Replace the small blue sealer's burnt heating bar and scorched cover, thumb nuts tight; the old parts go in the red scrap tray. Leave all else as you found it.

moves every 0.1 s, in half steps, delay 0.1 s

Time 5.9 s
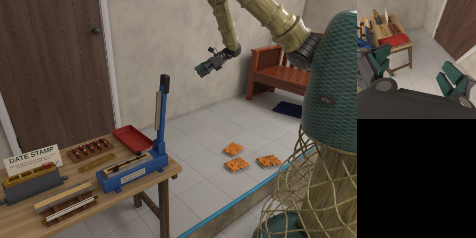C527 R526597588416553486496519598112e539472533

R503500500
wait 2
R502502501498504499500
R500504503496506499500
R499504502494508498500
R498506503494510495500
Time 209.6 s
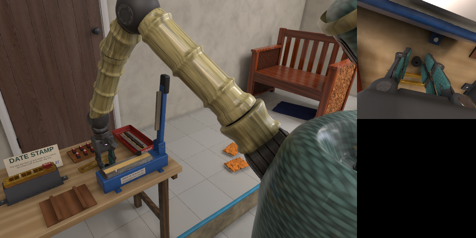C527 R421664468500600500421500438035e475508427

hold
R500498500500500500479
hold
R500500500
hold
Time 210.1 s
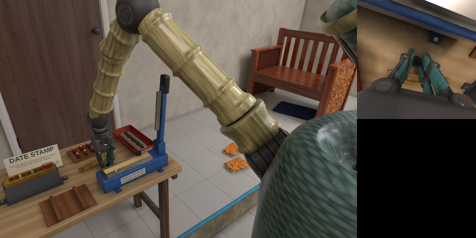C527 R421664468500600500421500438020e475508427

hold
R500500500500500500492
hold
hold
R501478498
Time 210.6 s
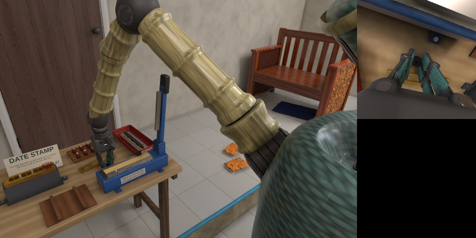C527 R421664468500600500421500438020e475508427

R501456498502492501500
R501440498505458506500
R501436498511424513500
R504438495518406516500
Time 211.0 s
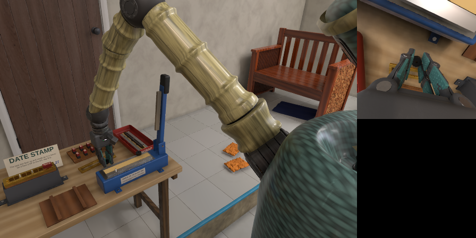C527 R421657468497600502430500428020e481502427

R503442492524402518500
R503446485530400517500
R508450481532400511500
R514456478532402503500
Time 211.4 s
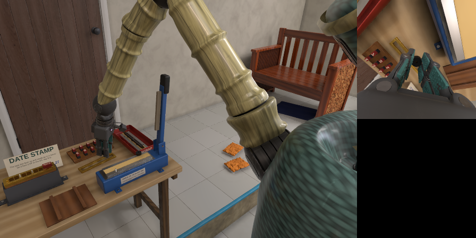C527 R421644467479597512495511401020e498491431

R517462473531400495500
R521472468529400487500
R524480463527400483500
R526488460522402476500
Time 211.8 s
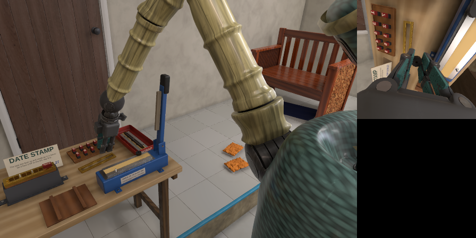C527 R425636462470594515563531429020e510484432

R528494458517402473500
R528500461509404470500
R528504461505408469500e545546609
R528506458501412468500e521540574
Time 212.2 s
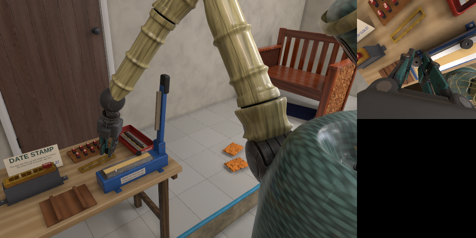C527 R431634453478597510597522495020e522487448

R527508455497416470500e502532548
R526514457496420475500e488526531
R525526466496426482500e481524523
R516532477495446489500
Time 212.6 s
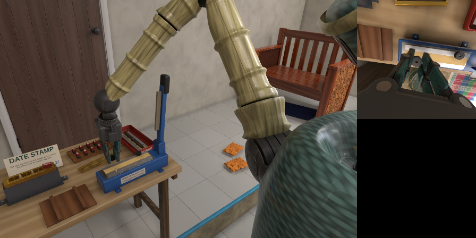C527 R437636444495600502583503556020e523493459

R508532489496474495500
R502522497
R501510498
hold
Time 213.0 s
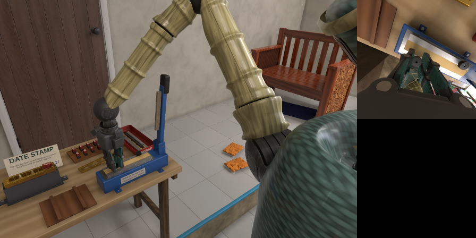C527 R439642442500600499567500574020e519498463

hold
hold
hold
R500502500502498501500
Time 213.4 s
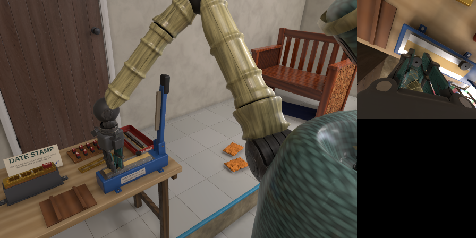C527 R439643442500600499567500574020e519498463

R501506498
R501508498
R500508500
R500508500
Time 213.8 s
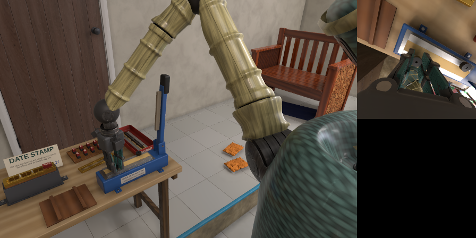C527 R439644442500600500566500575020e518498463

R501508498
R500508500
R500500500
hold
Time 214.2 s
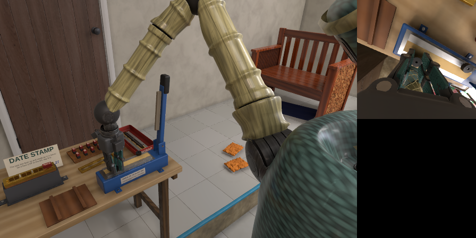C527 R439645441500600500566500575020e517499463

hold
hold
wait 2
R500504500501504498490
R500508500501512498500
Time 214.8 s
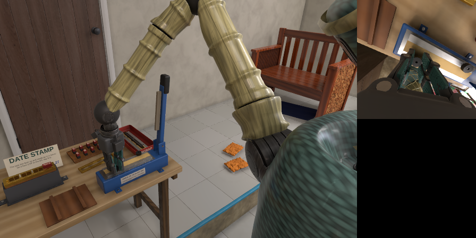C527 R439645441500600500567500575020e517499463

R500508500501540498500
R500508500501574498500
R500508500503594500500
R502508501503602500500
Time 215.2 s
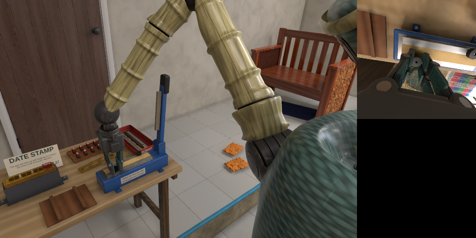C527 R439645441500600499590500544020e514495456

R502506501503606500500
R502506501503606500500
R502506501503606500500
R502506501503606500500
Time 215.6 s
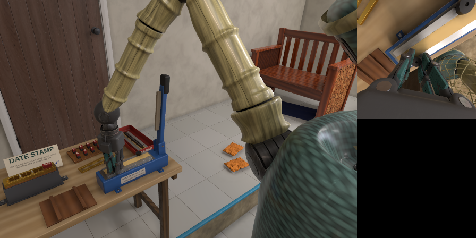C527 R439645441500600499595500469020e507489440

R502506501503606500500
R502504501503606500500
R500504500504606498500
R500504500504604498500
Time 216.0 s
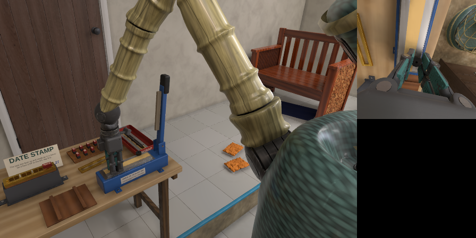C527 R439645441499600498545499411020e501486424

R500504500503606500500
R502504501503606500500
R502502501503606500500
R500502500503606500500e458514408
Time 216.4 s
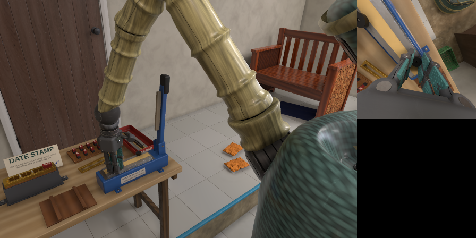C527 R439646441499600498470498405020e494486409

R501502498504606498500
R501502498504608498500
R501502498503608500500
R501500498503606500500
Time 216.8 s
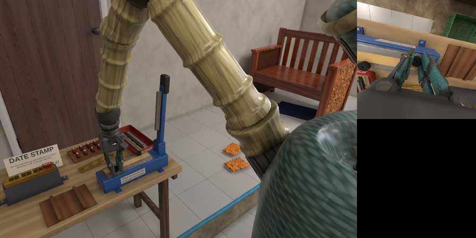C527 R439646441499600499411498455020e486490392

R501500498504604498500
R501500498504606498500
R501500498503606500500
R501498498503604500500
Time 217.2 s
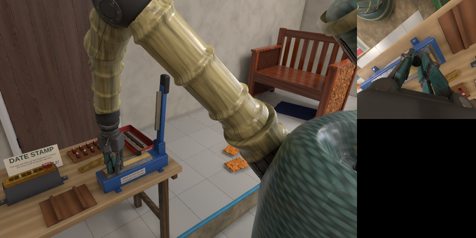C527 R439646441499600499405500531020e478497374

R501498498503604500500
R500498497504604501500e466560421
R500498497504604501500
R500498497504606501500
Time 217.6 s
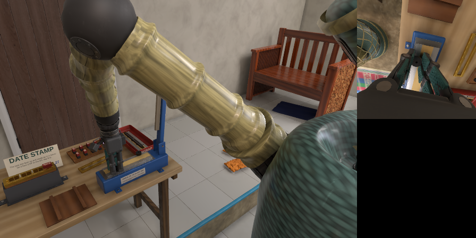C527 R439646441500600500454500589020e471508358

R500496497503604500500e476558441
R500496497503604500500
R500496497504604501500
R498496496504600501500e484548457
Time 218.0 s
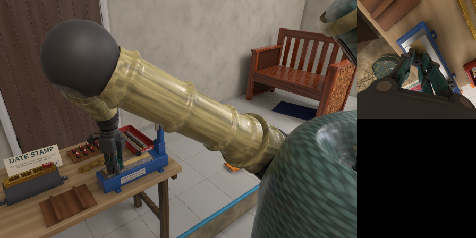C527 R439646441501600499531501595020e466520347

R498496496503590500500
R498496496502572501500e489534470
R498496496502542501500
hold
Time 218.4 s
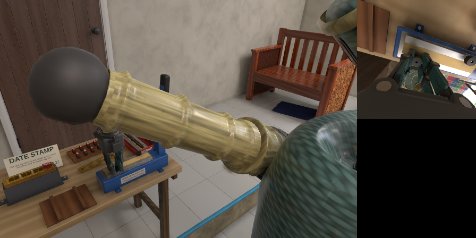C527 R439647441500600500579500561020e462528340

hold
R501494498500498500512
R502494501500490500500
R502494501500458500500
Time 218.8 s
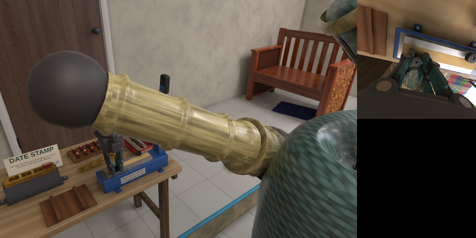C527 R439646441500600500580500560025e462530339

R502498501500424500500e511468523
R502500501500406497500
R500500500500398497500
R500500500498394499500e520450541
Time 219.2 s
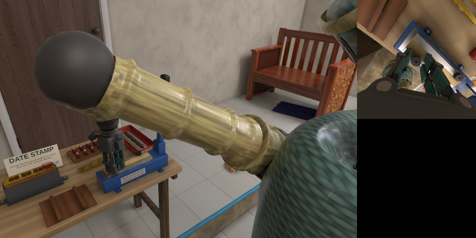C527 R439646441501600500536499593032e464523343

R502500501498396499500
R502500501498396499500
R500498500498396499500e527446554
R501498498498396499500
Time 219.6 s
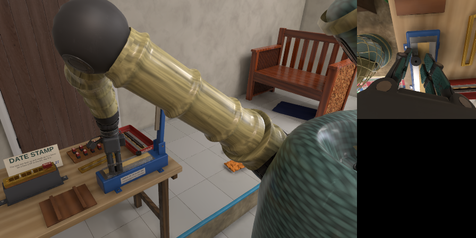C527 R439646442500600501460500592032e469512353

R501500498498394499500e530450561
R500500500498394499500
R502500501498396499500
R500500500498396499500
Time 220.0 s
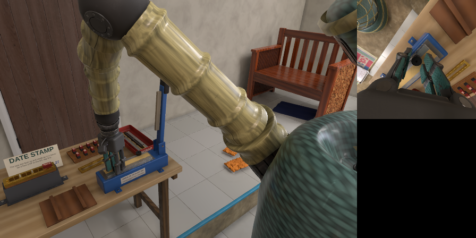C527 R439646442500600501407500536032e475501367

R501500498498396499500e534460576
R501500498498396499500
R500500500498396499500
R500500500498396499500
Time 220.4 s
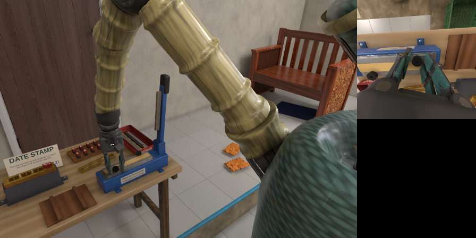C527 R439646441500600500408500460032e483492384

R501500498498396499500
R501500498498396499500
R500498500498396499500
R500498500498396499500e531492569
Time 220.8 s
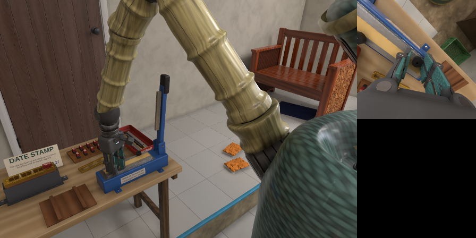C527 R439646441500600500464500407032e490487401

R501500498498398499500
R501500498500398500500
R500500497497396500500
R500500500498396499500
